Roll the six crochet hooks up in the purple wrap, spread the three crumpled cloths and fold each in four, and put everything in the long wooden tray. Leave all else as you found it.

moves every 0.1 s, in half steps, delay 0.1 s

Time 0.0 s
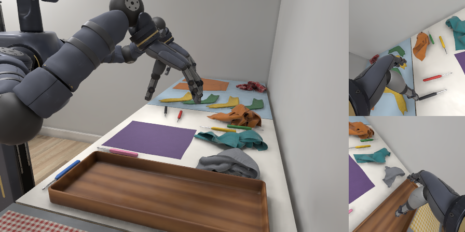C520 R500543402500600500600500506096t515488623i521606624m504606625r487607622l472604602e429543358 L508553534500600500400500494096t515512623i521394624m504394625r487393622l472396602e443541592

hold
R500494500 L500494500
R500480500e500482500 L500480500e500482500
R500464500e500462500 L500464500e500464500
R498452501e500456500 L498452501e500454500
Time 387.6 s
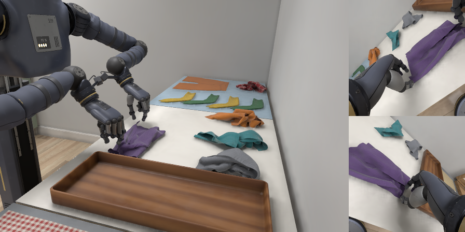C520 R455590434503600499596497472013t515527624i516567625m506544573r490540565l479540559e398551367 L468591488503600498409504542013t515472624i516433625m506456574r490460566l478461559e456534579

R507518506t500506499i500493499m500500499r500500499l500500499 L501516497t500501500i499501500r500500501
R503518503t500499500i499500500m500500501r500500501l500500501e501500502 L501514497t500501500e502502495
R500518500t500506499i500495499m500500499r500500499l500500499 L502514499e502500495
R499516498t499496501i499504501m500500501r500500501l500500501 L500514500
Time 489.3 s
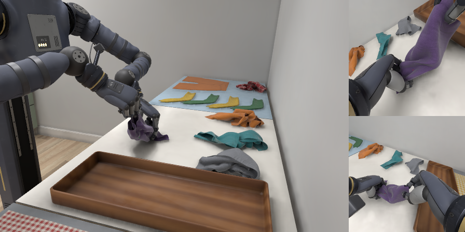C520 R470566430512589545598498478000t516541623i516556625m507545563r490543556l478542551e387537353 L478596458494598480404500528014t515472623i516431625m507457567r490458560l479459554e463545556

Li500503500
hold
hold
Lt500498500i500504499
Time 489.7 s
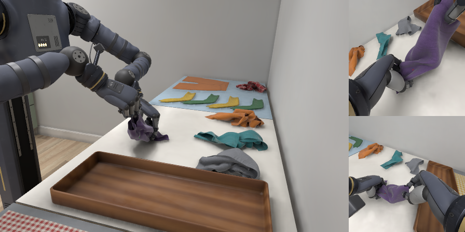C520 R470566430512589545598498478000t516541623i516556625m507545563r490543556l478542551e387537353 L478596458494598480404500528013t515472624i516431625m507457567r490458560l479459554e463545556

hold
hold
hold
hold
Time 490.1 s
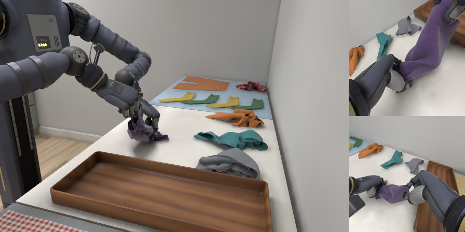C520 R470566430512589545598498478000t516541623i516556625m507545563r490543556l478542551e387537353 L478596458494598480404500528013t515472624i516432625m507457567r490458560l479459554e463545556

hold
hold
hold
hold
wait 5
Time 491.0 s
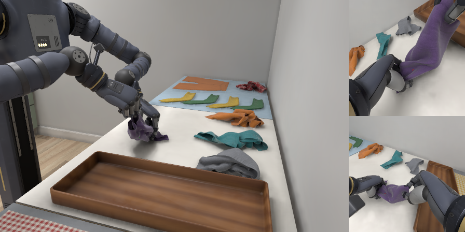C520 R470566430512589545598498478000t516541623i516556625m507545563r490543556l478542551e387537353 L478596458494598480404500528013t515472624i516432625m507457567r490458560l479459554e463545556

hold
hold
hold
hold
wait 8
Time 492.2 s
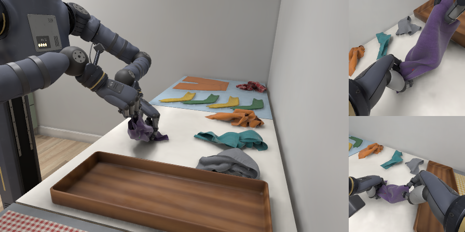C520 R470566430512589545598498478000t516541623i516556625m507545563r490543556l478542551e387537353 L478596458494598480404500528013t515472624i516432625m507457567r490458560l479459554e463545556

hold
hold
hold
hold
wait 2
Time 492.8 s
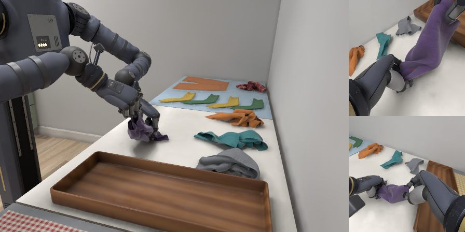C520 R470566430512589545598498478000t516541623i516556625m507545563r490543556l478542551e387537353 L478596458494598480404500528013t515472624i516432625m507457567r490458560l479459554e463545556

hold
hold
hold
hold
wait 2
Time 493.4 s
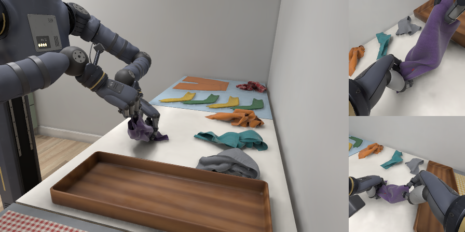C520 R470566430512589545598498478000t516541623i516556625m507545563r490543556l478542551e387537353 L478596458494598480404500528012t515472624i516432625m507457567r490458560l479459554e463545556

hold
hold
hold
Lt500498500
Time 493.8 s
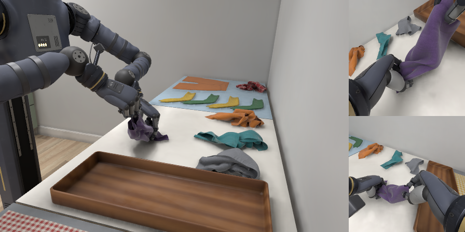C520 R470566430512589545598498478000t516541623i516556625m507545563r490543556l478542551e387537353 L478596458494598480404500528012t515472624i516432625m507457567r490458560l479459554e463545556

hold
hold
hold
Lt500497499
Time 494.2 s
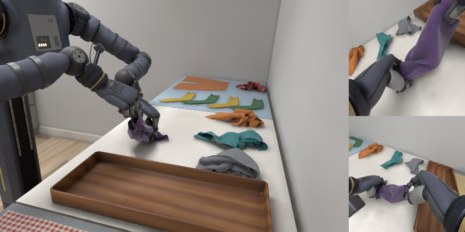C520 R470566430512589545598498478000t516541623i516556625m507545563r490543556l478542551e387537353 L478596458494598480404500528012t515472624i516432625m507457567r490458560l479459554e463545556

hold
hold
hold
hold
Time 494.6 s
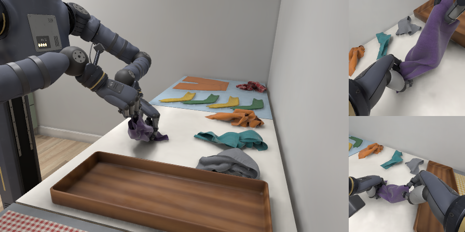C520 R470566430512589545598498478000t516541623i516556625m507545563r490543556l478542551e387537353 L478596458494598480404500528012t515471624i516432625m507457567r490458560l479459554e463545556

hold
hold
hold
hold
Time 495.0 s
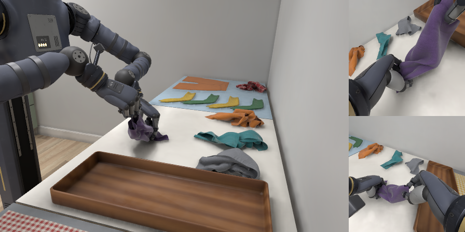C520 R470566430512589545598498478000t516541623i516556625m507545563r490543556l478542551e387537353 L478596458494598480404500528012t515471624i516432625m507457567r490458560l479459554e463545556

hold
hold
hold
hold
hold
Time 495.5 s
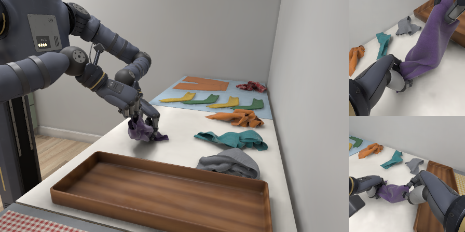C520 R470566430512589545598498478000t516541623i516556625m507545563r490543556l478542551e387537353 L478596458494598480404500528011t515471624i516432625m507457567r490458560l479459554e463545556

hold
hold
hold
hold
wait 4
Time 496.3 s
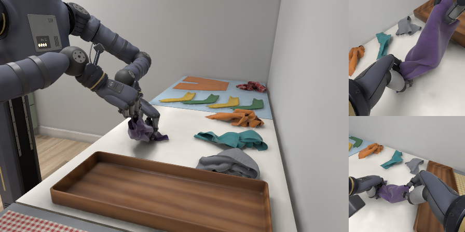C520 R470566430512589545598498478000t516541623i516556625m507545563r490543556l478542551e387537353 L478596458494598480404500528011t515471624i516432625m507457567r490458560l479459554e463545556

hold
hold
hold
hold
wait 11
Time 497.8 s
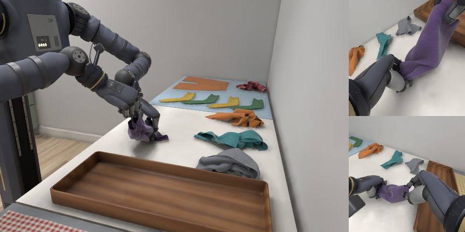C520 R470566430512589545598498478000t516541623i516556625m507545563r490543556l478542551e387537353 L478596458494598480404500528011t515471624i516432625m507457567r490458560l479459554e463545556

hold
hold
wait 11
Li500504500
L500498500t500497500
